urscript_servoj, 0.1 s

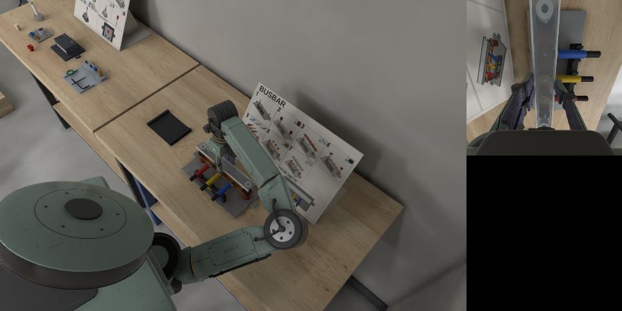R joints 31 114 -71 112 -61 97 -14, 572 214 103, 0 0 -100, -98 -19 0, 37. Torso joints 576. Base. Camera 222 -347 1086, 33 48 -82, 82 -57 0
servoj([0.5405, 1.9822, -1.2458, 1.9605, -1.0690, 1.6902, -0.2421])
rq_move(177)
set_torso([0.576])
set_base([0.000, 0.000, 0.0000])

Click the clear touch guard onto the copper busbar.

servoj([0.5347, 1.9831, -1.2491, 1.9612, -1.0692, 1.6876, -0.2368])
rq_move(200)
set_base([0.000, 0.000, -0.0001])
